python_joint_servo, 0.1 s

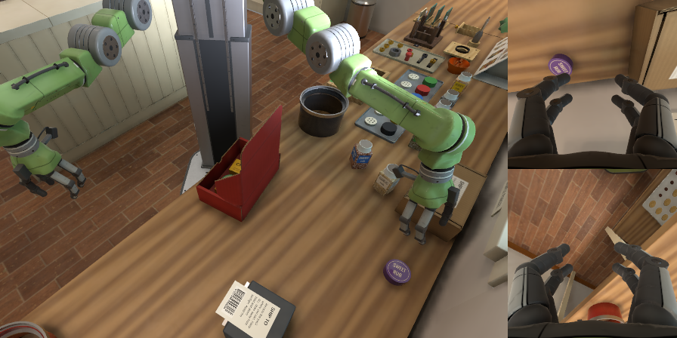R joints 12 5 65 31 44 -126 -57, 565 -298 129, 0 0 -100, 1 100 0, 65, tips 18 -40 146, 18 40 146, -18 40 146, -18 -41 147. L joints 39 38 30 23 25 -84 -66, 603 614 119, 27 21 -94, -63 78 -1, 65, tips 19 40 147, 18 -41 147, -18 -41 147, -18 40 147. Torso joints 736. Base. Camera 960 234 727, -64 -5 -77, -8 100 0
right.servo_j([0.206, 0.086, 1.139, 0.534, 0.771, -2.192, -0.999])
right.gripper.move(0.065)
right.move_thumb(0.018, -0.040, 0.146)
right.move_index(0.018, 0.040, 0.146)
right.move_middle(-0.018, 0.040, 0.146)
right.move_ring(-0.018, -0.041, 0.147)
left.servo_j([0.680, 0.668, 0.519, 0.400, 0.434, -1.467, -1.148])
left.gripper.move(0.065)
left.move_thumb(0.019, 0.040, 0.147)
left.move_index(0.018, -0.041, 0.147)
left.move_middle(-0.018, -0.041, 0.147)
left.move_ring(-0.018, 0.040, 0.147)
torso.move(0.736)
base.move(0.000, 0.000, 0.000)

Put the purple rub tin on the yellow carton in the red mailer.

right.servo_j([0.204, 0.073, 1.152, 0.540, 0.774, -2.198, -0.994])
right.gripper.move(0.066)
right.move_thumb(0.018, -0.041, 0.146)
right.move_index(0.018, 0.041, 0.146)
right.move_middle(-0.018, 0.041, 0.146)
left.servo_j([0.684, 0.660, 0.526, 0.404, 0.439, -1.470, -1.151])
left.gripper.move(0.066)
base.move(0.030, -0.023, -0.023)
